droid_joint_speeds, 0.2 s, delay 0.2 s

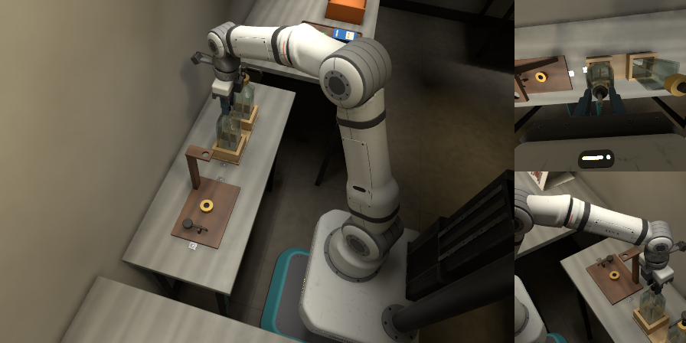R joints 30 22 93 0 65 -30, 521 -269 225, 0 0 -100, 0 -100 0, 32. Torso joints 404. Camera 269 402 948, 12 -54 -83, -96 -28 5

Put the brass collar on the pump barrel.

[0.00, -0.04, -0.08, 0.00, 0.12, 0.00, 0.71, 0.001]
